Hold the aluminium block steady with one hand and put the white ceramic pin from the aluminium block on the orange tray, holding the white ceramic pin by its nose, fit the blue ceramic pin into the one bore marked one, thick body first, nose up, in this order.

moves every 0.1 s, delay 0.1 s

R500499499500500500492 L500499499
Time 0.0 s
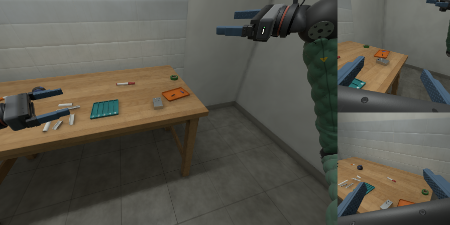C539 R549510378426507567563474573110e660607320 L419561346579507561560512421110e354656238

R496504501498501499500 L503501503499501501500
R490512505496502497478 L508504510499502502500
R482523511493502495500 L515508519497503504500
R475533516489504494462 L521513528496504506500
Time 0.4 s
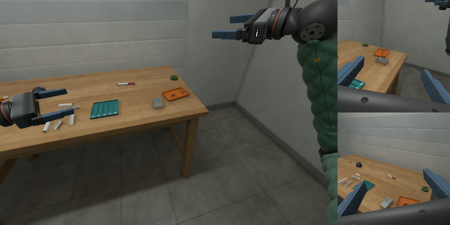C539 R546515380427512568564476573110e660606321 L422563349580510560558513420110e353655240

R470539518487505493500 L525515533495505508500
R469540518486505492464 L527516535494506508500
R470540518486504492500 L527516534495506508500e501486545
R470540517487504492484 L527516534495506508500e506489546
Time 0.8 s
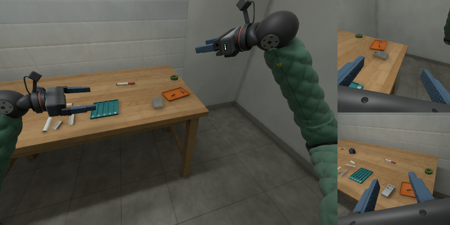C539 R533532389435534568567483573057e653605329 L433571364583524551550512414110e349647255

R470540517487505491500 L527515534494506508500e508488547
R470540517486505491486 L528515535494506508500
R470541517486505492500 L527516536495505508500
R470540517487505492495 L527516535495505508500
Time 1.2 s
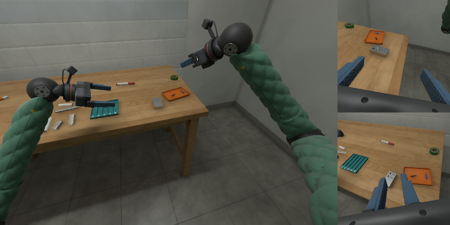C539 R519551397445555563570490571027e641604339 L445578380583537541540510409110e352642274

R470540517486505492500 L528515535495506508500
R471539516486505492500 L527515535495506508500
R470539517487505492500 L527515535494506508500e525488545
R470539517487505492500 L528515535494506508500e528488545
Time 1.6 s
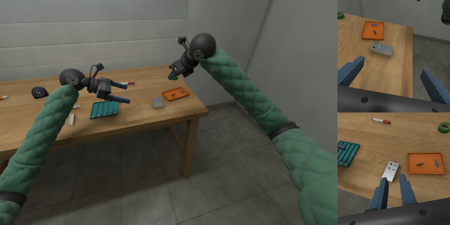C539 R506569405457573553574495567022e627606348 L457586396581550530531506405110e359636293

R471540516486504492500 L528516535495505508500e528487542
R471538516487504492500 L527516533496505508500e527487537
R472537516489504493500 L528518528496504507500e528490532
R514492500503499503500 L496503497500499499500
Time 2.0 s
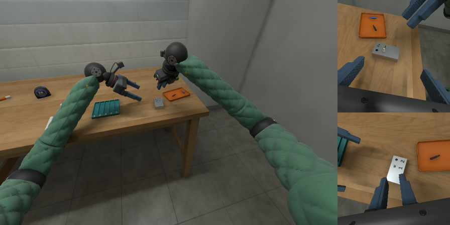C539 R492587414470587539578499562022e610607358 L466591408578559521523503403110e369631311

R526471489 L497503498
R512484495504499502500 L498505499
R492499499 L493499500
L491499499500500500500
